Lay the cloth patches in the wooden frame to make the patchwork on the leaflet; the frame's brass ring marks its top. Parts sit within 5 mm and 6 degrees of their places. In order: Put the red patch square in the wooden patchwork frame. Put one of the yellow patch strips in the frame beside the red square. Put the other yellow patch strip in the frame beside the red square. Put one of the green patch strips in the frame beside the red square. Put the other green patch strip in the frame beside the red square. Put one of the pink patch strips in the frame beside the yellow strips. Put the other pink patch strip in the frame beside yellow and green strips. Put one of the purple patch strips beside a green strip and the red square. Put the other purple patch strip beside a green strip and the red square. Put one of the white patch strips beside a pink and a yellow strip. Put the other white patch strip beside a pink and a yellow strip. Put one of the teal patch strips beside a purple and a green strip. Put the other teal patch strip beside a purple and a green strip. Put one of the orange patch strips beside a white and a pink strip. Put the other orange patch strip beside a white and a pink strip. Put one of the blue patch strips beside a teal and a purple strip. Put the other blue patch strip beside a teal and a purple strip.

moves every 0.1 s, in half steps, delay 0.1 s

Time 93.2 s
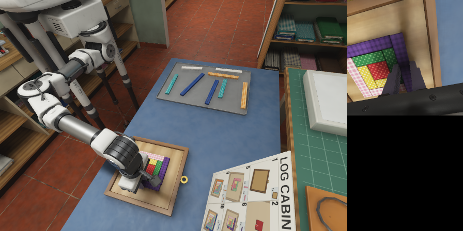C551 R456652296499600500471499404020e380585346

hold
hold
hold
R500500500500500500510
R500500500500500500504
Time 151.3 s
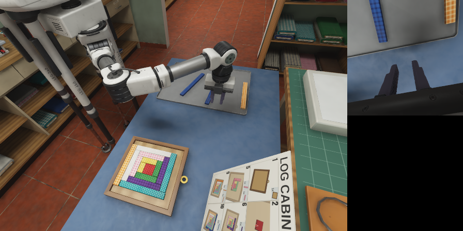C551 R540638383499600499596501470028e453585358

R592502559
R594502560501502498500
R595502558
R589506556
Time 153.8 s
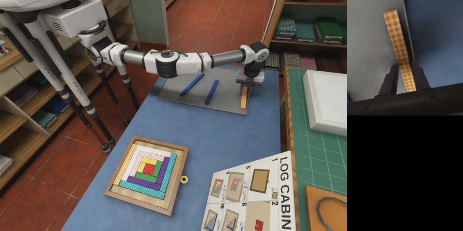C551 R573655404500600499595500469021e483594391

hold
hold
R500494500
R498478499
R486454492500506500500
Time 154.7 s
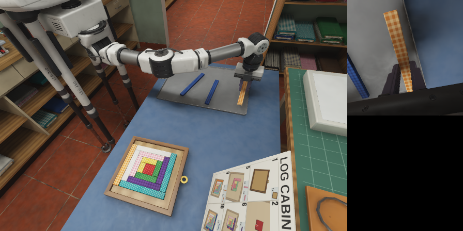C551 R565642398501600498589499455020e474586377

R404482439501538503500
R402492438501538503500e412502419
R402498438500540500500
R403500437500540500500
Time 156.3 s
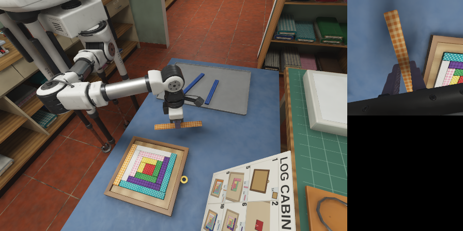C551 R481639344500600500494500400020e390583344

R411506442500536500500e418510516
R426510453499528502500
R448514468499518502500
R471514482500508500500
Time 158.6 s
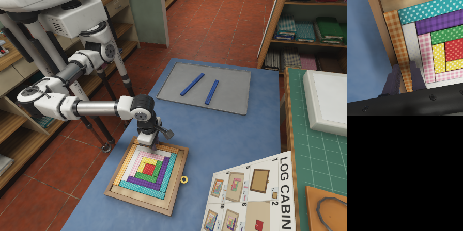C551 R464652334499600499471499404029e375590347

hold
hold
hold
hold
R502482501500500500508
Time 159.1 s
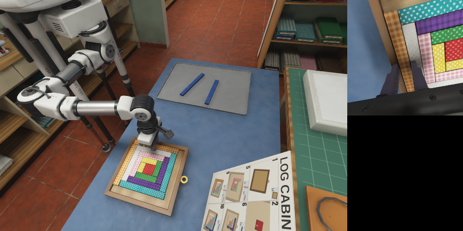C551 R464652334499600499471499404024e375590347

R506464507500496500500
R521450524500486500500
R538448546500474500500
R553458561500466500500
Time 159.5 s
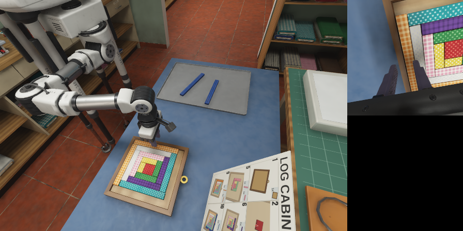C551 R470641340499600499484499401032e378586346

R562472571500462500500
R567484575500462500500
R566492577500460500500e572502488
R566498577500460500500
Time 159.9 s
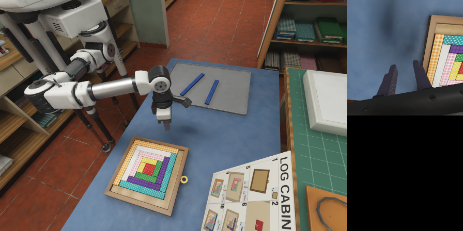C551 R484638356499600499513499401032e392583344

R566500577502460501500
R568498577502462501500
R568500577500462500500
R566500577500460500500
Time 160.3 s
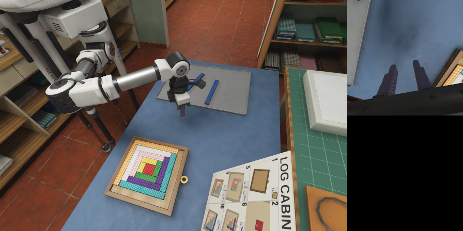C551 R496638370499600499537499407032e410583343

R567500575501460498500
R567500575501462498500
R566500577500462500500
R568500577500460500500
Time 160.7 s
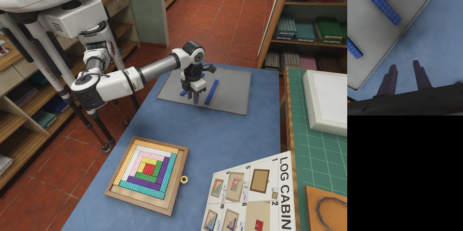C551 R512638388499600499565500424032e429583347

R568500577501460498500
R568502577501460498500
R567502575502462501500
R563504573502464501500e582512547
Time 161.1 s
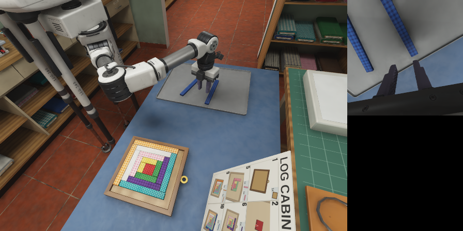C551 R524638403499600499582500442032e447583355

R559508567501466498500
R544512550501476498500
R529512534500486500500
R515510517
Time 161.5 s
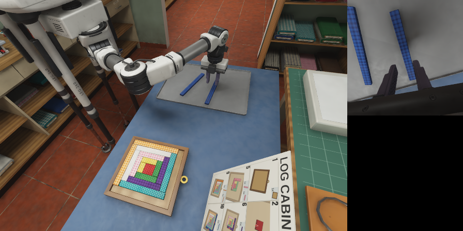C551 R534641414499600499591501458032e459585363

hold
R500500500501500498500
hold
R500502500
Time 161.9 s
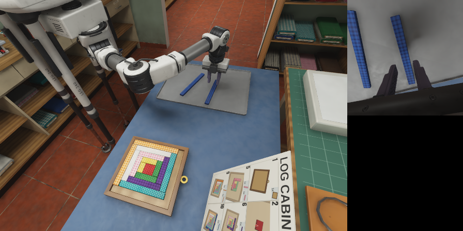C551 R534641415500600499591500459032e460586363

R500518500
R500538500
R500556500
R498564499
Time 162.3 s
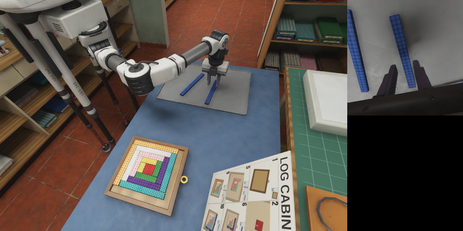C551 R534650415500600499591500459032e460589363

R499552502501500498500
R500534500
R500514500
hold
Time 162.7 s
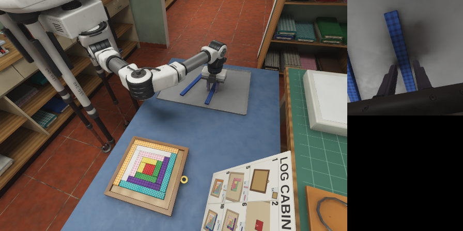C551 R534656415500600500591500459032e460593362

hold
R500500500500500500468
hold
hold
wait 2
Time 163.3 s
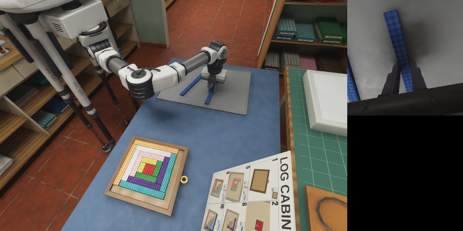C551 R534656415500600500591500459020e460593362

hold
R500498500
R498484499
R498468495
R490446481
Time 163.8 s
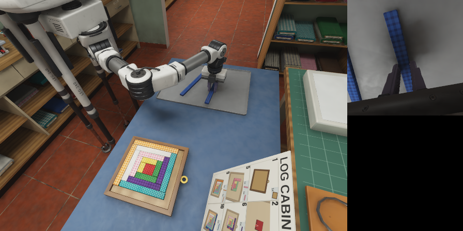C551 R534652414500600500591500459020e459591362

R481434462500498500500
R470438436500496500500
R462454418499496502500
R458472407
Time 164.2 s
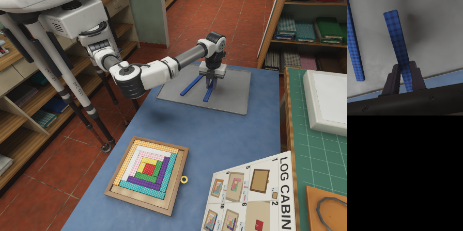C551 R528641402500600500592499461020e450585356

R455484404499496502500
R454492401500496500500
R454498401500496500500e425510467
R454500401
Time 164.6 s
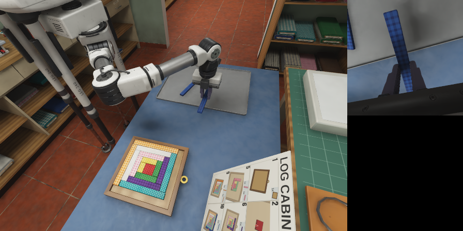C551 R518639379500600500593500464020e434585348

R456502402499498502500
R454502401499496502500
R454500401500496500500
R454498401
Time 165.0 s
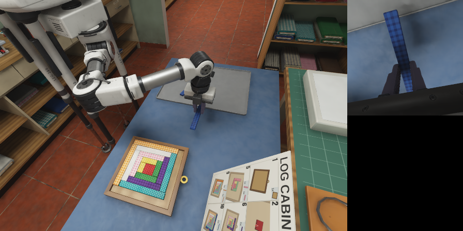C551 R508639358500600500594500466020e420586344

R456500402498498499500
R456500402497496501500
R456500402499496502500
R454500401500496500500
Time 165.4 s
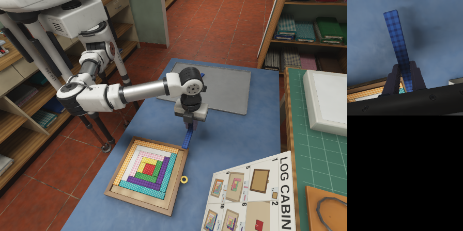C551 R499639337499600500595501468020e410587343

R454500401500496500500
R454500401
R455502404500498500500
R457506409498496499500
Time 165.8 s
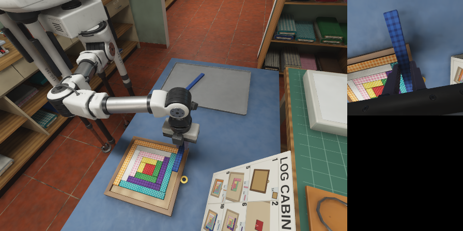C551 R489639317499600500595501470020e403587343

R461508415
R474512437
R484514461500498500500
R492510482
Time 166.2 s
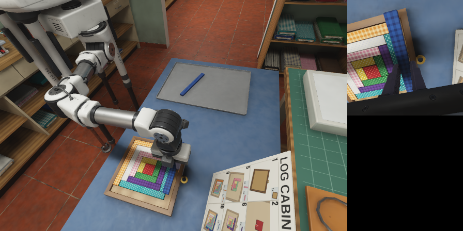C551 R484642305499600500596500472020e402588343

hold
hold
hold
R502512501
R502524501
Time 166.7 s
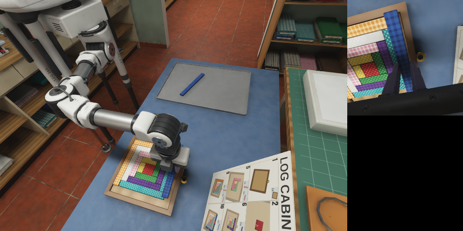C551 R484642305499600499596500472020e402589343

R502536501
R502538501
R502532501498502499500
R500522500
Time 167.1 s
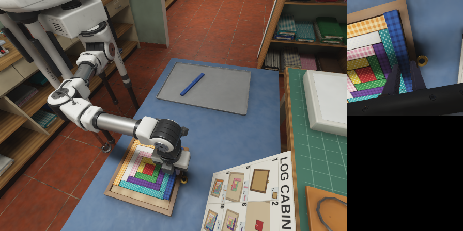C551 R484650305499600499596500472020e402592342

R497512501
R497506501
hold
hold
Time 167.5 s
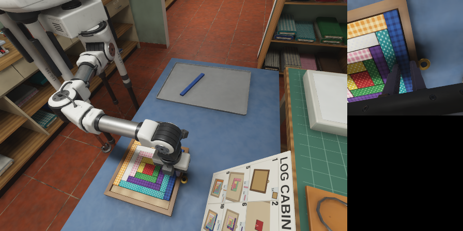C551 R484652305500600499596500471020e401593342

hold
R500500500500500500510
R500500500500500500504
hold
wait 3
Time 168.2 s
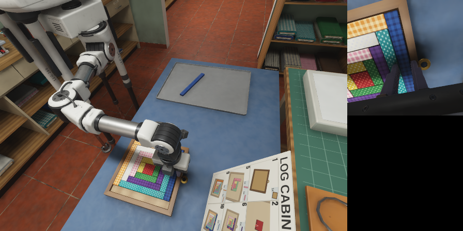C551 R484652305500600499596500471024e401593342

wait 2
R499482502500500500508
R501464507
R506444528500502500500
R510436554501506503500e495474502
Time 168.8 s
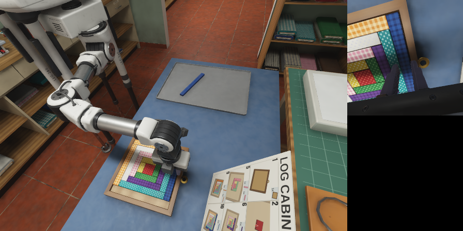C551 R484647306500600499596500471032e400590342

R517442580501508503500
R520460599500508500500
R523480609500510500500
R524490611502510501500
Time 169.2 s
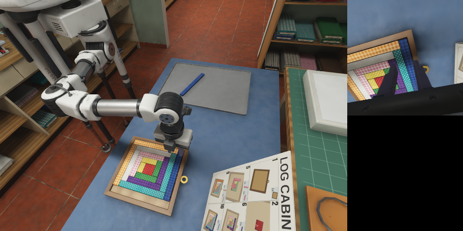C551 R488636326499600498594500465032e399586343

R525496614502510501500
R523500613502508501500
R523502613500508500500
R524502611500510500500
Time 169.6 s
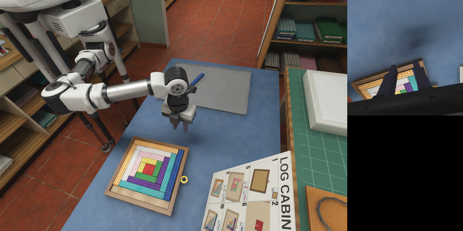C551 R493635347499600499591500459032e403584343

R523500613502510501500
R523500613503510499500e544500503
R524500611501510498500e556502506
R524500611500508500500e562496508
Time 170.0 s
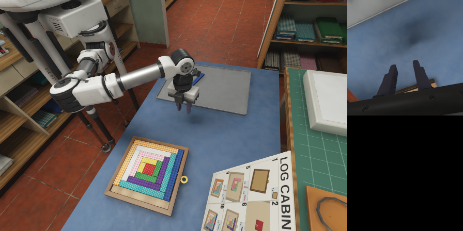C551 R498635374500600499588500452032e413583344

R526500612502508501500
R523502613502510501500
R523500613502510501500
R524500611500508500500
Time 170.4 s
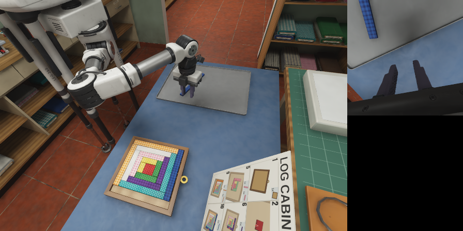C551 R503635398499600499584500446032e428581347

R524502611501508498500
R524502611501510498500
R523504607502510501500
R521508597502508501500
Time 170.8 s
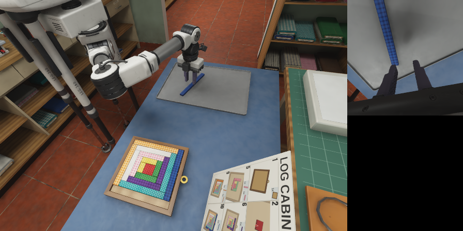C551 R508636421499600499580500440032e446578355

R515512573
R512514546501502498500e535510521
R506510522e518514509
Re504504502
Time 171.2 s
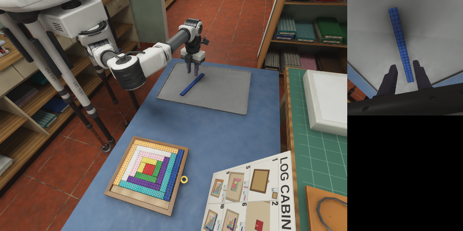C551 R510638432500600500579500439032e455579360

hold
hold
R500520500
R499544502
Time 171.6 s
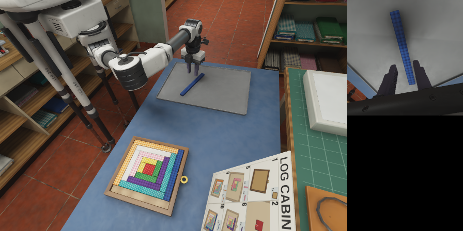C551 R510640432500600500579500439032e455580360

R499566502500502500500
R500574500
R500562500
R498540499
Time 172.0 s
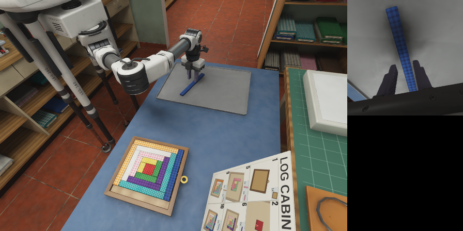C551 R510654433500600500578500438032e456586360

R500518500
hold
R500500500
hold
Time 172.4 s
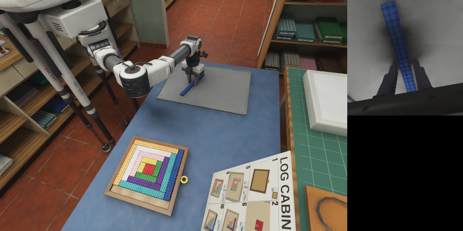C551 R510656433500600500579500438032e456587360

hold
hold
R500500500500500500468
hold
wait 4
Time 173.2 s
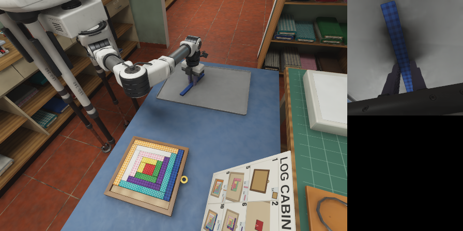C551 R510656433500600500579500438020e456587360

R500492500
R499476497
R495456487500504500500
R487438469500510500500
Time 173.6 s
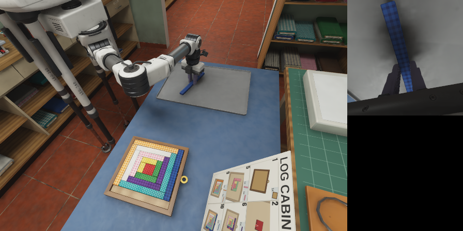C551 R509651432500600500578500437020e455585359

R479436446500516500500e446472469
R469446423500522500500e427480462
R464464409499524502500
R460480402499524502500
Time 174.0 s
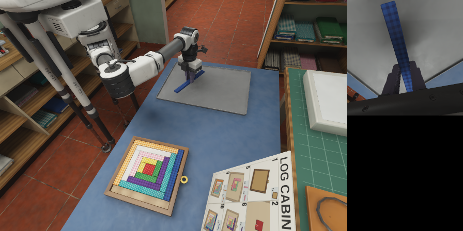C551 R504640417500600500568500427020e440580352

R459492399500522500500
R460496397500522500500
R460498397499524502500
R459500399499524502500
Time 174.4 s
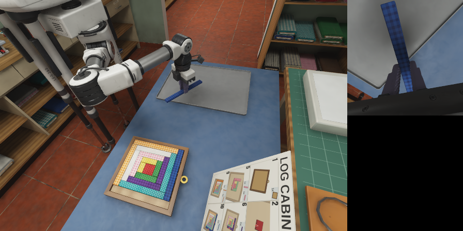C551 R494639393500600500553500415020e420580345

R459502399500524500500
R460500397500524500500
R460500397499524502500
R459500399497522501500
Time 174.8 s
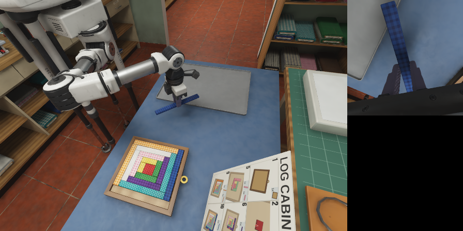C551 R487639374499600500539501408020e401581343

R459500399498522499500
R460498397500524500500e438512505
R460500397500524500500
R462500398500524500500
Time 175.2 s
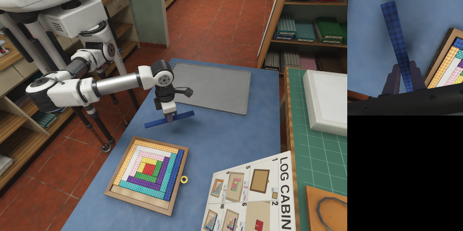C551 R478639352500600500523500403020e388582344

R461500400500524500500
R461498400498524499500
R459500399497522501500
R460500397499522502500
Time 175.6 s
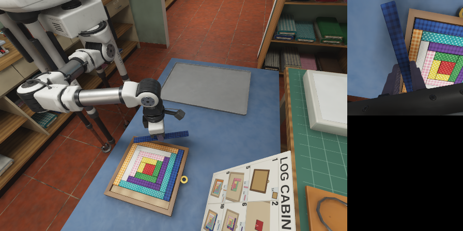C551 R470639331500600500506500400020e381583346

R460500397500524500500
R460500397498524499500
R460500397498524499500
R462500398500524500500
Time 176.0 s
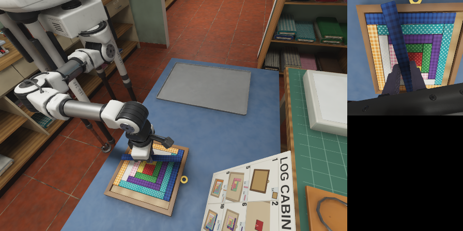C551 R461639309499600500489500401020e379583346

R462504402500522500500
R464506408498520499500
R471510423497516501500
R481512447497510501500
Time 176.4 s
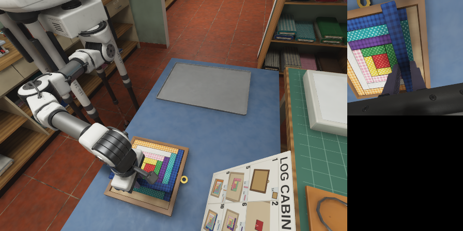C551 R454640290499600501474501403020e383585345

R492512471
R498506488498502499500
hold
hold
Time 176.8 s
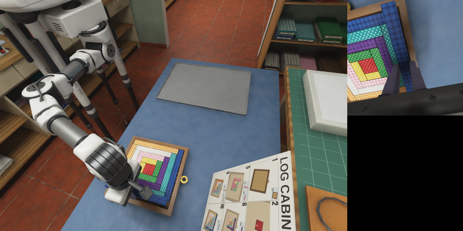C551 R453642286499600500472500404020e384585345

R500512500
R498524499
R498536499
R500540500
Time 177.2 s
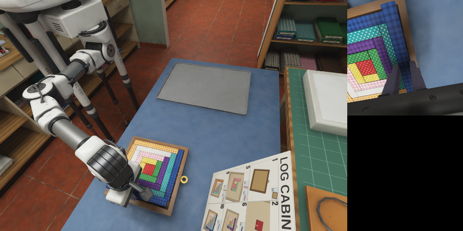C551 R452646286499600500472500404020e383587345

R501534498
R501522498
R500512500
R501506503
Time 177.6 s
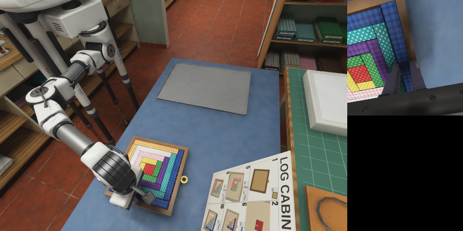C551 R453652286499600500472500404020e384590344

hold
R499502502
hold
R500500500
